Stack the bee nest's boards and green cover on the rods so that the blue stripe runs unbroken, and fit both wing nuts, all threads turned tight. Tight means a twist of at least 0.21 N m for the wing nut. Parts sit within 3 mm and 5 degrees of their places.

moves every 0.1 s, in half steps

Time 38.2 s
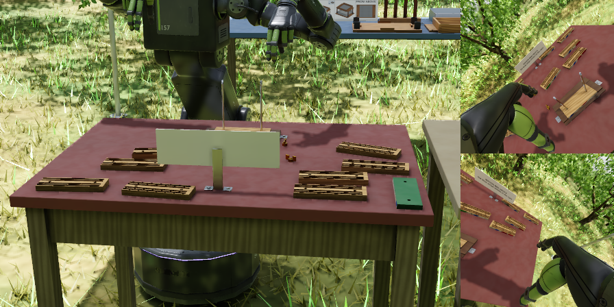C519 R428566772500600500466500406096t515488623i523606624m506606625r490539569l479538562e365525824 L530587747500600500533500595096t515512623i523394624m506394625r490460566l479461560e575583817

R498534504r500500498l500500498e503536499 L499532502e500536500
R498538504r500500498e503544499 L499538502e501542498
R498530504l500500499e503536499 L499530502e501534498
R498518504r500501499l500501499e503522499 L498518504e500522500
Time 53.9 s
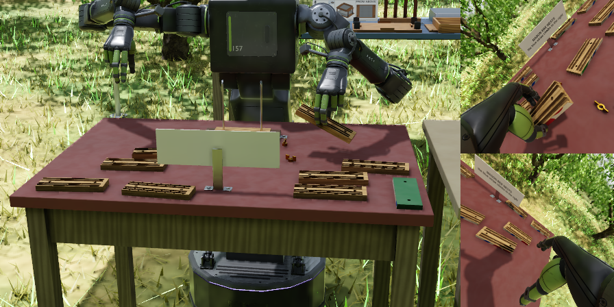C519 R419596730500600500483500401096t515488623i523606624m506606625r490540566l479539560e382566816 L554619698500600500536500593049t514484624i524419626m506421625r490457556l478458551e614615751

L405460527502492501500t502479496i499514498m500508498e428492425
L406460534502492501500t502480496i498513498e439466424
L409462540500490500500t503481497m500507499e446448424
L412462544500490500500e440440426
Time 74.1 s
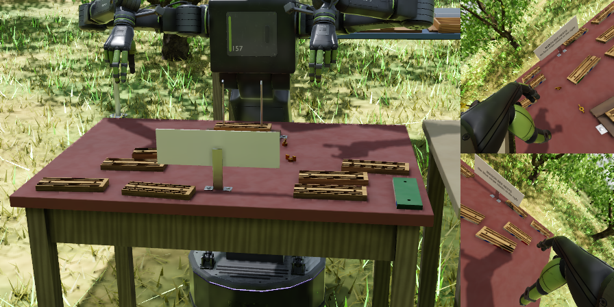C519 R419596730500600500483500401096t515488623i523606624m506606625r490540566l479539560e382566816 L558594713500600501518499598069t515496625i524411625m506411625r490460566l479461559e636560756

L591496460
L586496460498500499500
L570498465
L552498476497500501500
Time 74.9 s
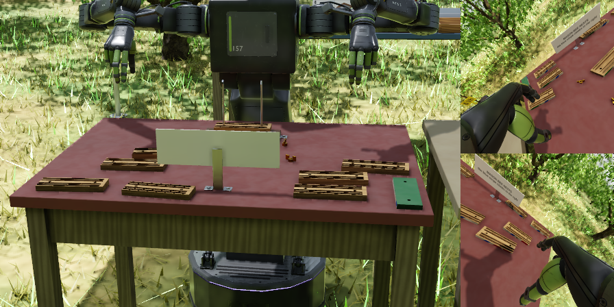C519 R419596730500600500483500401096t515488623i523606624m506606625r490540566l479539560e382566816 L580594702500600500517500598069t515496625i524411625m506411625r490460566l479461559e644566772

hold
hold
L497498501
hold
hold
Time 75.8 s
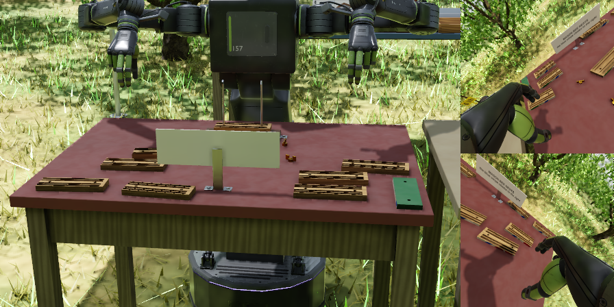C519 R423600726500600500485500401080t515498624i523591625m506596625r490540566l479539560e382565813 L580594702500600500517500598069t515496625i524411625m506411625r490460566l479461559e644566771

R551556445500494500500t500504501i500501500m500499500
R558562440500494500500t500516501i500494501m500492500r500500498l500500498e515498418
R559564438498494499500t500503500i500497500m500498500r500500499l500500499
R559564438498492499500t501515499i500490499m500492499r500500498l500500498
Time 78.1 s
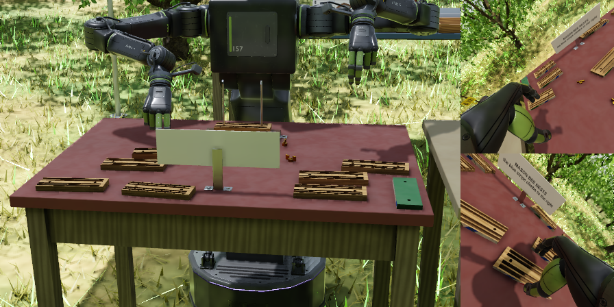C519 R448634699500600500495500400068t515505624i524588625m506588625r490540566l479539560e394573776 L580594702500600500517500598069t515496625i524411625m506411625r490460566l479461559e644566771

R498536504501498498500
R498544504
R498538504500500500500
R498528504
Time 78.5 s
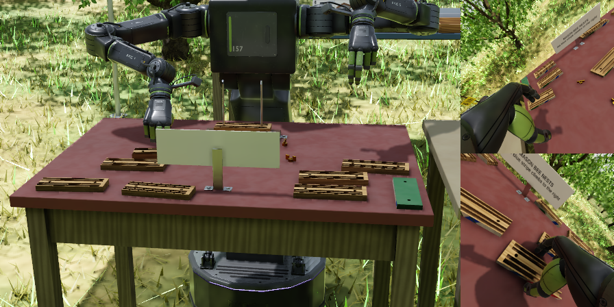C519 R447643699500600500496500400068t515505624i524588626m506588625r490540566l479539560e394577776 L580594702500600500517500598069t515496625i524411625m506411625r490460566l479461559e644566771

R499516502
hold
hold
R499496502t500506500i500495500m500494500
R499494502t500511500i500489500m500488500
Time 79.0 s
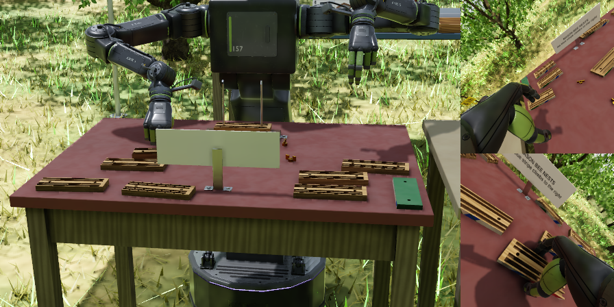C519 R447645699500600500496500400066t515506624i524587626m506587625r490540566l479539560e394578776 L580594702500600500517500598069t515496625i524411625m506411625r490460566l479461559e644566771

Rt500503500i500499500m500499500
Rt501514499i500494500m500494499r500500498l500500499
Rt502527495i499488498m500489497r500500497l500500497
Rt503536490i499481497m500482495r500500497
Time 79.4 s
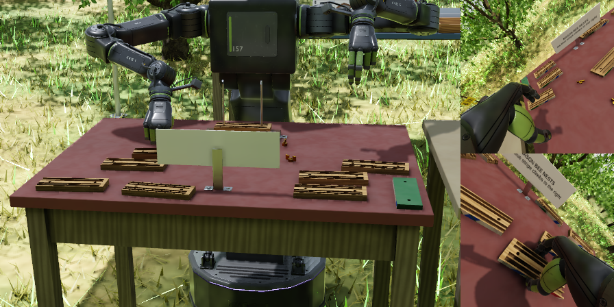C519 R447644699500600500496500400051t515515624i524582626m506581625r490540565l479539558e394578776 L580594702500600500517500598069t515496625i524411625m506411625r490460566l479461559e644566771

Rt502533491r500500497l501500497
Rt502535490i498480497m499480495r500500497
Rt502534491r500500497l501501498
Rt502531492i498482497m499483496r500500497l500500498
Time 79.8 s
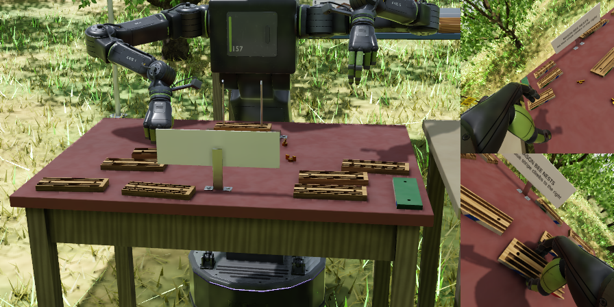C519 R447644699500600500496500400050t515515625i523580625m505580625r490540560l479540554e394578776 L580594702500600500517500598069t515496625i524411625m506411625r490460566l479461559e644566771

Rt502527494i499486498m500486497l500500498
Rt501522496i500488499m501489498r500501497l500500498
Rt501518497i500490499m501490499l500501498
R499494502t501516497i500492499m500492498
R499480502t501515497m499492498r500501499l500501499
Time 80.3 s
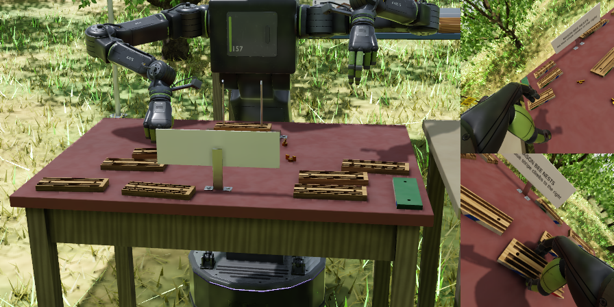C519 R447644699500600500496500400051t515515624i524581625m507581625r490541558l479541552e394578776 L580594702500600500517500598069t515496625i524411625m506411625r490460566l479461559e644566771

R501462503t501518497i499491499m499490498l500501499
R513444511t502526495i499487498m500487497r500501499
R529432519500502500500t502531493i498485498m500485497r499501499e504470491
R549430528500504500500t502532492i499484498m500485496r499501499e508466484
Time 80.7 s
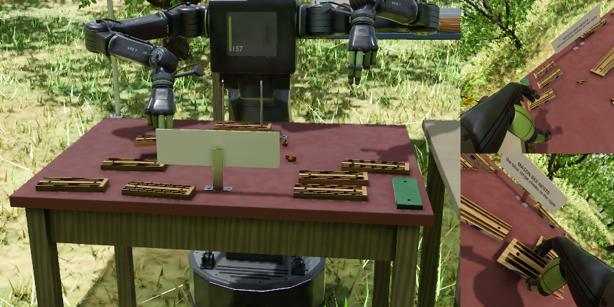C519 R450633701500600500495500400050t515515624i524580625m506580625r490542556l478542551e394574775 L580594702500600500517500598069t515496625i524411625m506411625r490460566l479461559e644566771

R565436536500504500500r499502499
R571442541500504500500t503530493i499485498
R573444542502504501500t503529494i498486498m499486497
R573446542502506501500t502526494i498487498m499487497
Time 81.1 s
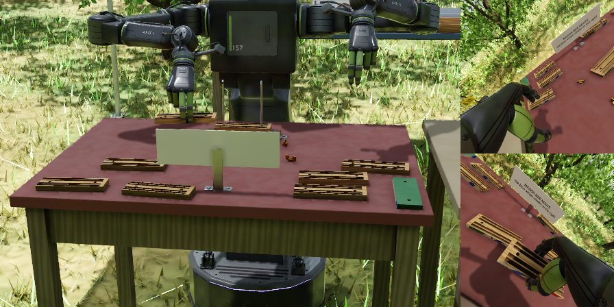C519 R466620709500600500492500400050t515515624i524580625m506580625r489543556l478542551e399568768 L580594702500600500517500598069t515496625i524411625m506411625r490460566l479461559e644566772

R575448543500506500500t502523496i499489499m499488498e546466451
R575448543500504500500t502521496i499490499m500490498e553464450
R573448542500504500500t502520497e557464452
R575446543500504500500t501519497e566460452
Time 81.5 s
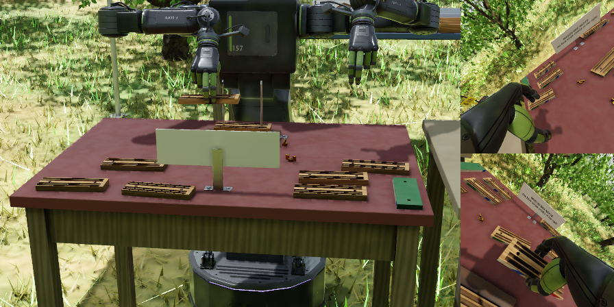C519 R485607718500600499487499401051t516515624i523580625m506580625r489543556l478542551e414558755 L580594702500600500517500598069t515496625i524411625m506411625r490460566l479461559e644566771

R573448542502506501500t501521497e571458455
R567450540t501523496i499489499m500489498e574458463
R562456537500504500500t501525495i499488498m500488497e568446475
R546466529t501526494i499487498m500487497e552444490
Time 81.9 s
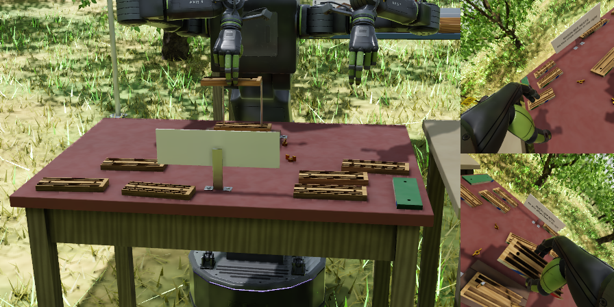C519 R498598725500600500484500401051t515515625i523580625m506580625r489543556l478542551e426550749 L580594702500600500517500598069t515496625i524411625m506411625r490460566l479461559e644566771

R528478520500502500500e536462495
R513488511e517484497
R503494504501500498500
Rt501525495
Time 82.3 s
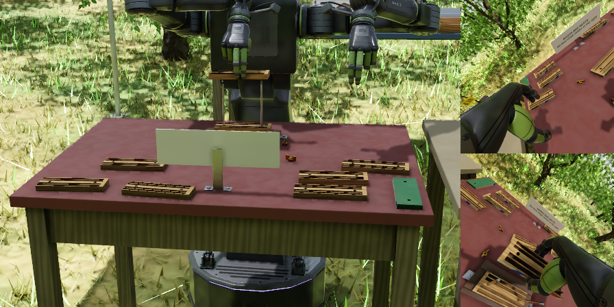C519 R503595728500600500483500401050t515515624i523580625m506580625r489543556l478542551e430545749 L580594702500600500517500598069t515496625i524411625m506411625r490460566l479461559e644566771

hold
R500498504t501523496i500489499m499488498
R502500519
R503500535499500502500t502522496m500489498e513480502
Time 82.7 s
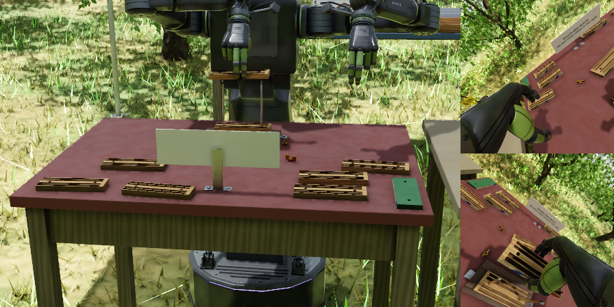C519 R503595729500600500483500401051t515515624i524580625m506580626r489543556l478542551e431545749 L580594702500600500517500598069t515496625i524411625m506411625r490460566l479461559e644566771

R504500546500498504500m500489497e516458508
R506502552t502521496i499490499e522464506
R505508540
R501514525t501523496i499489499
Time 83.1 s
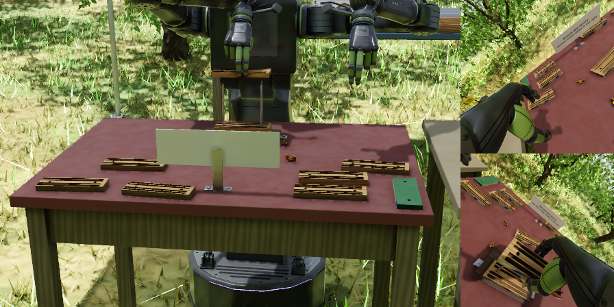C519 R504596739498600500484499401051t516515624i524580625m506580625r489543556l478542551e435539750 L580594702500600500517500598069t515496625i524411625m506411625r490460566l479461559e644566771

R500518513t501525495i499488498m499488497
R498518504
R499514502
R499510502
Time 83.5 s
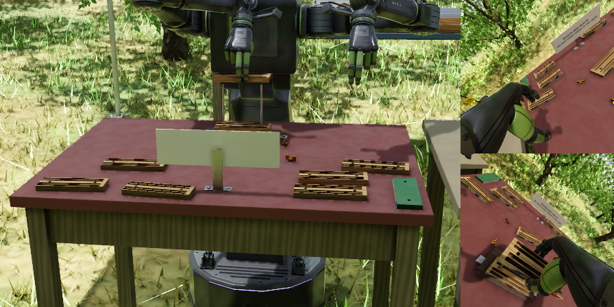C519 R505600740498600500484500401050t515515624i524580625m506580625r489543556l478542551e436541748 L580594702500600500517500598069t515496625i524411625m506411625r490460566l479461559e644566771

R498506504
hold
hold
hold
R497500501500498500500
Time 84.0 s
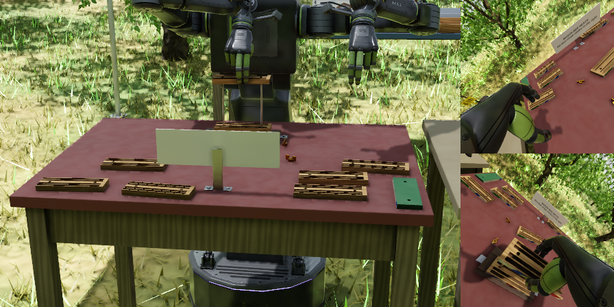C519 R505602740498600500484500401050t515515624i524580625m506580625r489543556l478542551e436541748 L580594702500600500517500598069t515496625i524411625m506411625r490460566l479461559e644566771

R498502499
R497508501
R499512502
R499510502
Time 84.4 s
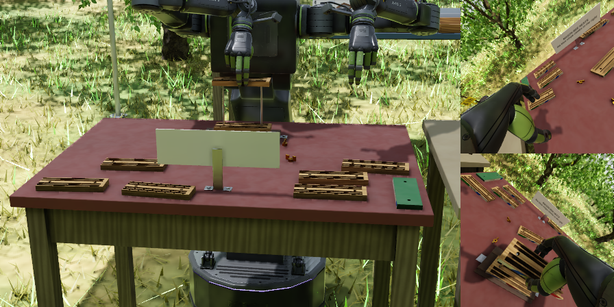C519 R505604740498600500485500401050t515515624i524580625m506580625r489543556l478542551e436543747 L580594702500600500517500598069t515496625i524411625m506411625r490460566l479461559e644566771

hold
hold
R498498504
hold
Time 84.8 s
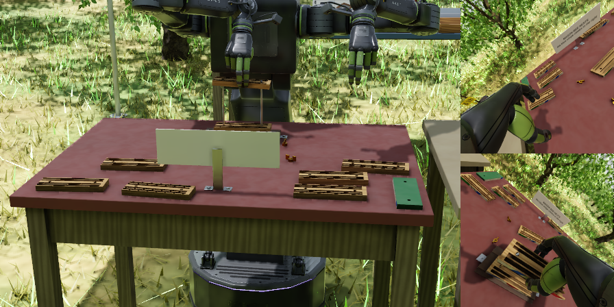C519 R505604740498600500485500401050t515515624i524580625m506580625r489543556l478542551e436543747 L580594702500600500517500598069t515496625i524411625m506411625r490460566l479461559e644566771

R496490503
R496484503
R497488501
hold
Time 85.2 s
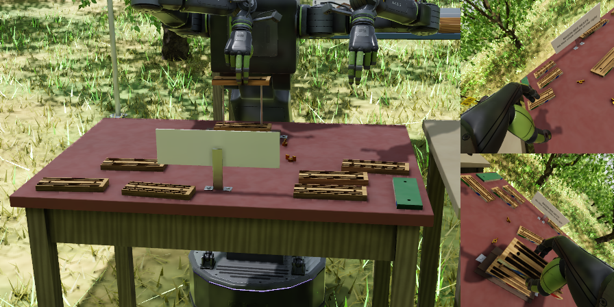C519 R504602740498600500485500401050t515515624i524580625m506580625r489543556l478542551e436542748 L580594702500600500517500598069t515496625i524411625m506411625r490460566l479461559e644566771

R499504502
R498512504
R498510504
hold
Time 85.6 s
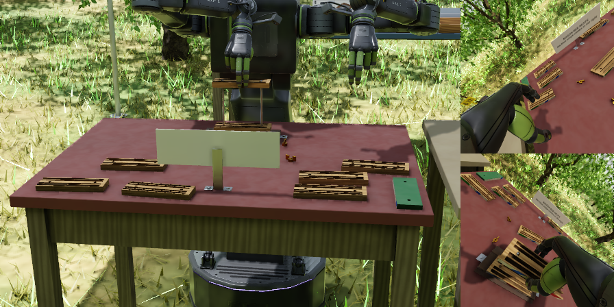C519 R504604740498600500485500401050t515515624i524580625m506580625r489543556l478542551e436543747 L580594702500600500517500598069t515496625i524411625m506411625r490460566l479461559e644566771

hold
hold
R499518502
R499540502
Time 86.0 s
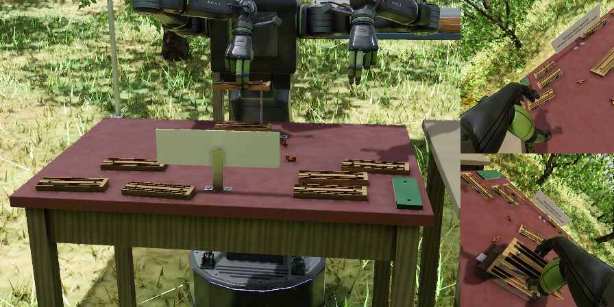C519 R504607740498600500485500401050t515515624i524580625m506580625r489543556l478542551e436544747 L580594702500600500517500598069t515496625i524411625m506411625r490460566l479461559e644566771

R499558502
R499568502
R499570502e514538485
R497570501e515536487
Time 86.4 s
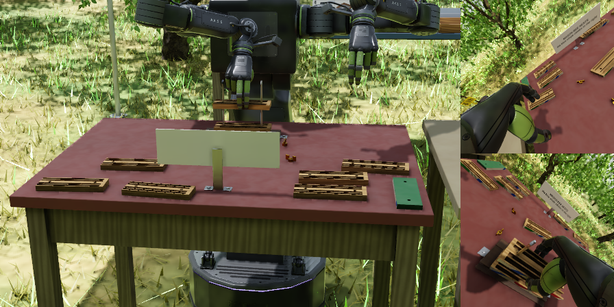C519 R505623740498600501485500401050t515515624i524580625m506580625r489543556l478542551e439553743 L580594702500600500517500598069t515496625i524411625m506411625r490460566l479461559e644566771

R497566501
R499560502
R499542502
R499526502
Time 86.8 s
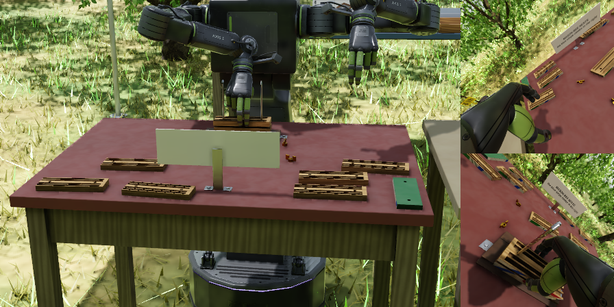C519 R505635740498600501485500401050t515515624i524580625m506580625r489543556l478542551e441561741 L580594702500600500517500598069t515496625i524411625m506411625r490460566l479461559e644566771

R499512502
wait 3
Rt500513499i499494500m500494499
Rt500501500i500500501m500499500
R497498501t500498500i500502500m500502500
Rt500496500i500504500m500504500
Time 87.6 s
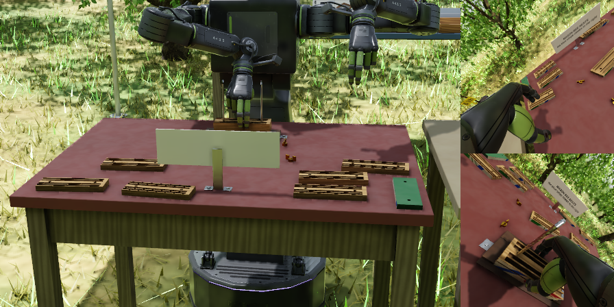C519 R505635740498600500485500401055t515512624i524582626m506582625r489543556l478542551e441562741 L580594702500600500517500598069t515496625i524411625m506411625r490460566l479461559e644566771

Rt500491500i500509500m500509500r500499502l500499501
Rt500491500i500507500m500507500r501496503l500499503
Rt500495500i500503500r500499505
Rt500499500r500499503l501499505
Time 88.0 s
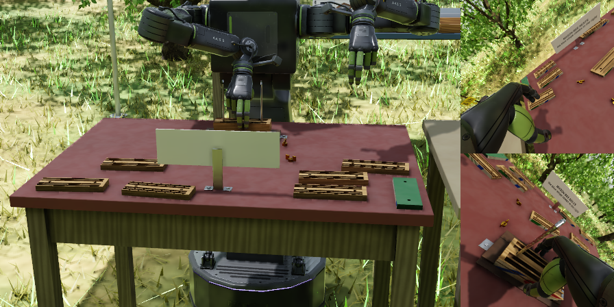C519 R505635740498600500485500401070t515504625i524589626m506589625r490541560l478541554e441562741 L580594702500600500517500598069t515496625i524411625m506411625r490460566l479461559e644566771

Rt500501500m501500500r500501505
Rl500500503
R498488504r500501503l500500502
R498470504r500500502
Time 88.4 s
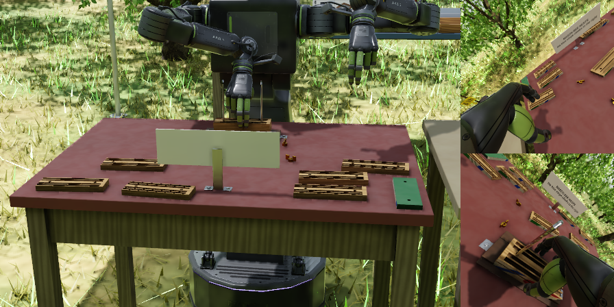C519 R504634740498600500485500401069t515505624i524589626m507589625r490542564l478540558e441562741 L580594702500600500517500598069t515496625i524411625m506411625r490460566l479461559e644566771

R499446502
R499424502l501500501e490448511
R498412504r500499501e488438516
R498408504l500499501e484440519
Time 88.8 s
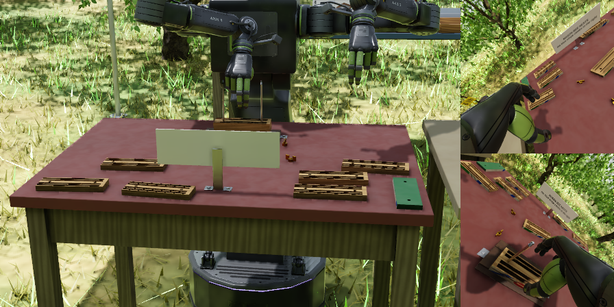C519 R505617740498600500485500401069t515505624i524589626m507589625r490541565l479540559e439551744 L580594702500600500517500598069t515496625i524411625m506411625r490460566l479461559e644566771

R498408504l500499501
R499406502
R485426486
R461458457
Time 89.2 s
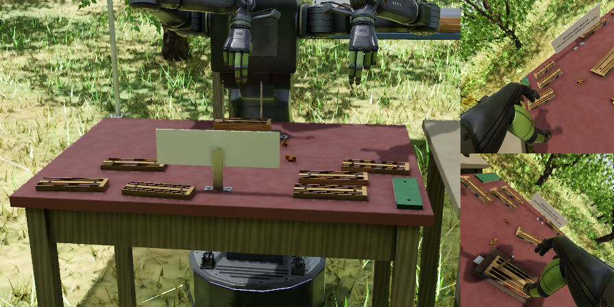C519 R502600737498600500485500401069t515505624i524589626m507589625r490540566l479539560e434541749 L580594702500600500517500598069t515496625i524411625m506411625r490460566l479461559e644566771

R443490434
R432512425
R431520422e430532528
R431524422498500499500e441530529
